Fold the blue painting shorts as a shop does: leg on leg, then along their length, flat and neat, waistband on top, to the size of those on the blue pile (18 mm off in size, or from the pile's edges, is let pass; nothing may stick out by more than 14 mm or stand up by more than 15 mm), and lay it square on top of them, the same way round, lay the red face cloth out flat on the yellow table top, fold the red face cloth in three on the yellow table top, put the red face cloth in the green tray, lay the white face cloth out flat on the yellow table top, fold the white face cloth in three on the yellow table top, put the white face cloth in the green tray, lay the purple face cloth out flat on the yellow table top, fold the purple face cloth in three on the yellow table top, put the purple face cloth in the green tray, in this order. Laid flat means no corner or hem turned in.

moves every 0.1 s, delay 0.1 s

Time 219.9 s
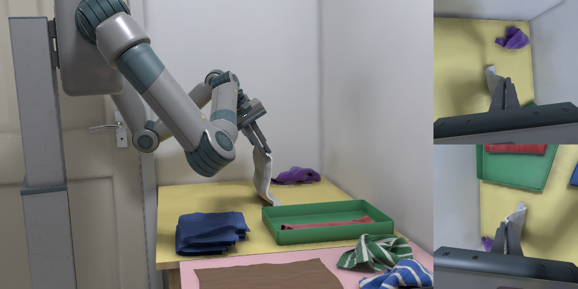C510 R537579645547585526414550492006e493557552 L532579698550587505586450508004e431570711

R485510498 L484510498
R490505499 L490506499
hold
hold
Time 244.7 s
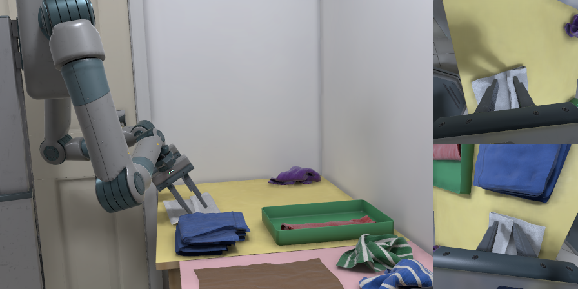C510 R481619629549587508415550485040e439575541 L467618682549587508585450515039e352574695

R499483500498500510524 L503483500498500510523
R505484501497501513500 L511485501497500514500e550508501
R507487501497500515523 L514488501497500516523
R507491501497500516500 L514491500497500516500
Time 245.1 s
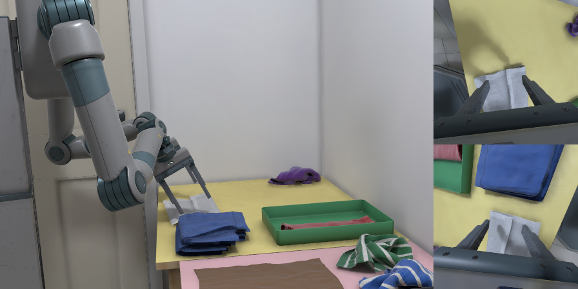C510 R479613629542591507411542485087e441575544 L467613682542591507589458516086e360575696

R506493501497500515500 L512493500497500515500
R503496500498500511500 L508495500498500511500
R501497500
hold
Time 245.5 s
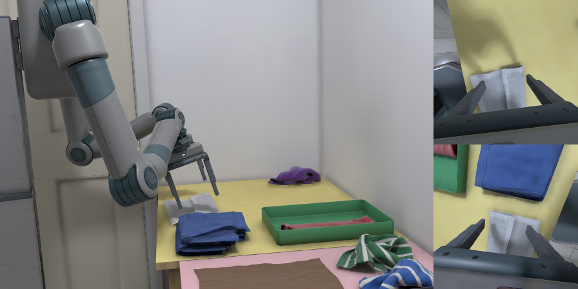C510 R482611630525597504405526484110e446574549 L472611682525597504595474517110e377576695

hold
hold
hold
B496501500
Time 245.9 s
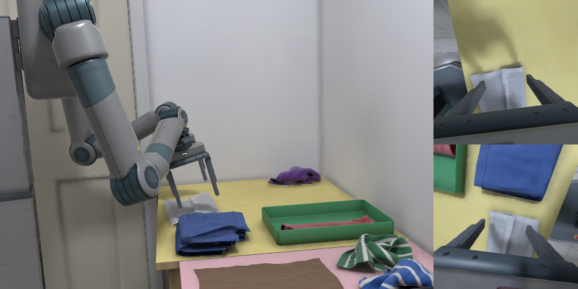C510 R482611630524597504404524484110e447574550 L472611682523597504596476517110e379576695

B484503500
B468506500
B456509500
B452510500
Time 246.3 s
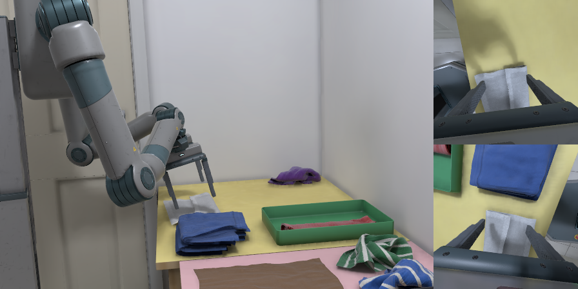C510 R477611629523597504404523484110e440574549 L467611681523597504596477517110e372576694

B457509499
B470506499
B487502500
hold
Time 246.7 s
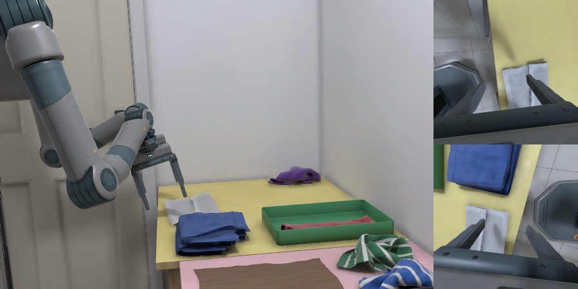C510 R456610626525597504405525484110e422574546 L446610678524597504596475517110e354576692

hold
hold
hold
hold
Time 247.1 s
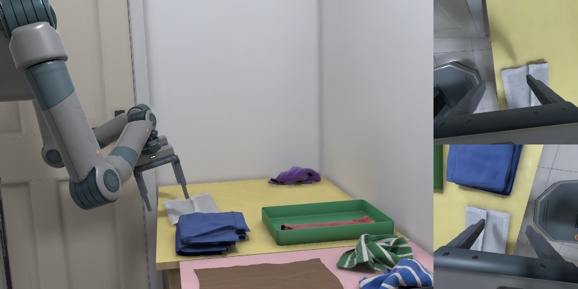C510 R458611626523597504404524484110e422574546 L448611679523597504596477517110e354576692

hold
hold
hold
hold
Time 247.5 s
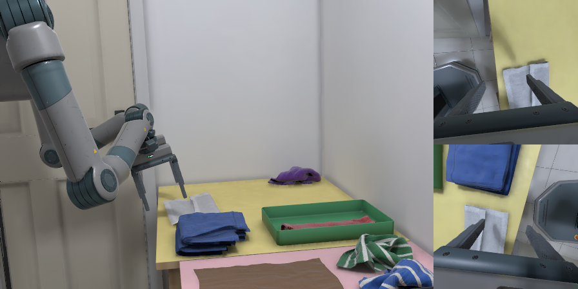C510 R457611626524597504404524484110e422574546 L447611678524597504596476517110e354576692

hold
hold
hold
R503503499499500503480 L503503500500500503481
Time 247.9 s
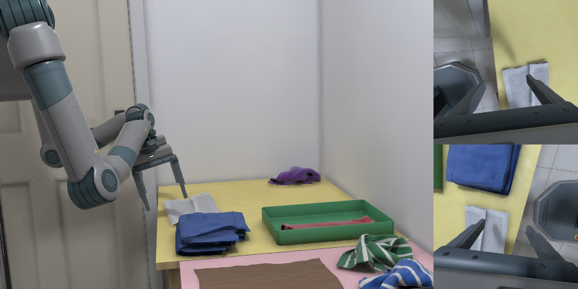C510 R457611626524597504404524484110e422574546 L447611678523597504596476517110e354576692

R507507499499499507460 L506507501499499507460
R511514498498499512460 L510513502498499511460
R512519498498498515467 L510518502497498515462
R508523498498499514500 L507523501497499514500
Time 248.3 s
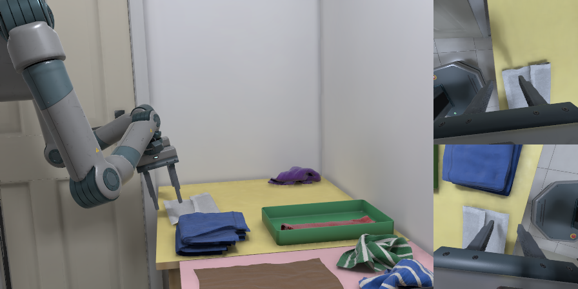C510 R459613626517598503403518483062e424573547 L449613679517598503597483517068e359576692

R504525499498499512497 L503525500498499512496
R500523499499499508500 L499523500498500508500
R498519499499500505500 L499518499499500505500
R498512499 L499511499
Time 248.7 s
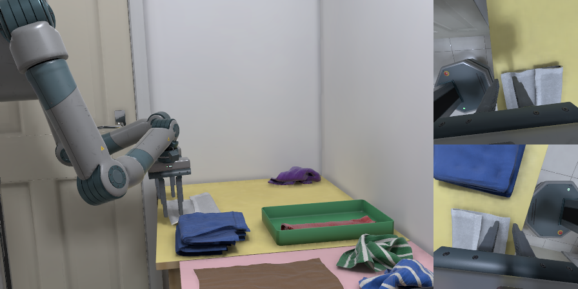C510 R461621626502600501402502481036e427572549 L451621679502600501598498519036e368575691

L499505499
hold
hold
hold
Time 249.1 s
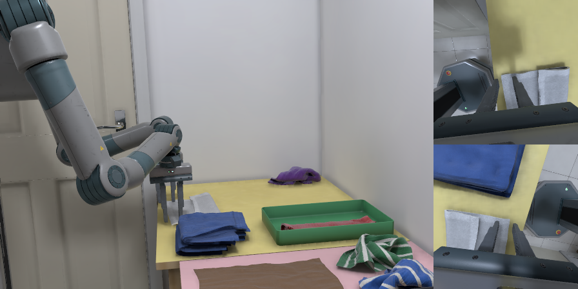C510 R461624626500600500402500481036e426572549 L451624679500600500598500519036e368575690

hold
L500500499
R499501499 L500501499
R499502500 L499502499
L499502500
R500501500 L499503500
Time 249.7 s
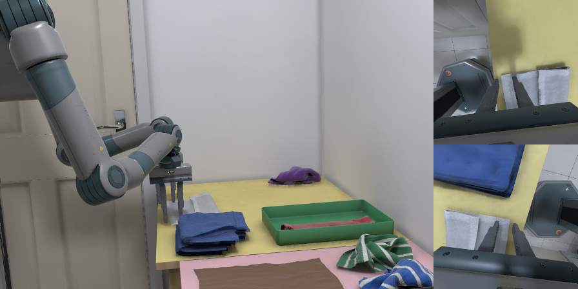C510 R461625625500600500402500481036e426572549 L451625679500600500598500519036e368575690

R500501500
R500501499 L499502500
R499502499 L499502500
R499502499
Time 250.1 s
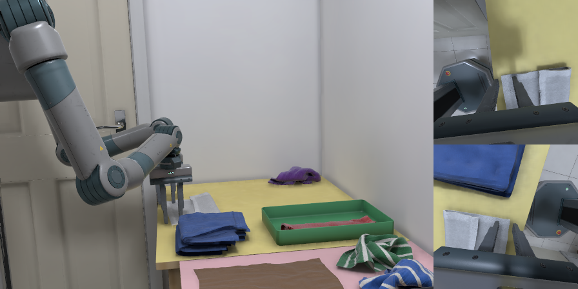C510 R461626626500600500402500481036e426572549 L451626679500600500598500519036e368575690

R499502500
hold
R499501500500500500495 L499501500500500500495
R500501500 L500501500
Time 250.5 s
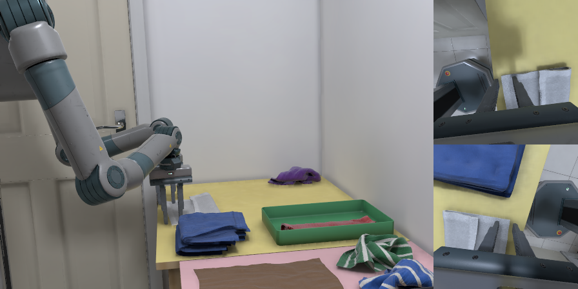C510 R461626625500600500402500481036e426572549 L451626679500600500598499519036e368575690

R501501500500500501491 L501501500500500501494
R502501500 L502501500
R502501500500500501493 L502502500500500501493
R503501500 L503502500500500500500
